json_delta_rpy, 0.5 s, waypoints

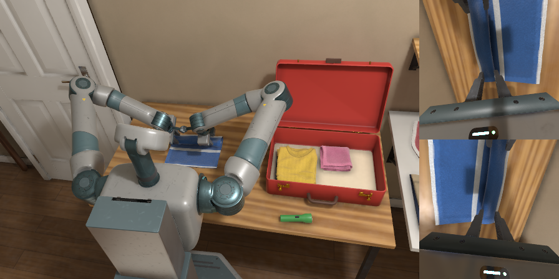R 574 -78 822, 47 -2 -88, 88 -2 47, 33. L 574 92 823, 47 0 -88, -88 3 -47, 30. Base. Camera -578 -393 2050, 67 19 -72, 15 -98 -11

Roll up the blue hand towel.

{"right": {"position": {"x": 36.4, "y": 0.8, "z": 10.5}, "rotation": {"roll": 1.3, "pitch": 24.1, "yaw": 0.2}, "grip": 0.28}, "left": {"position": {"x": 35.7, "y": -0.6, "z": 10.2}, "rotation": {"roll": 0.3, "pitch": 24.1, "yaw": 0.3}, "grip": 0.29}}
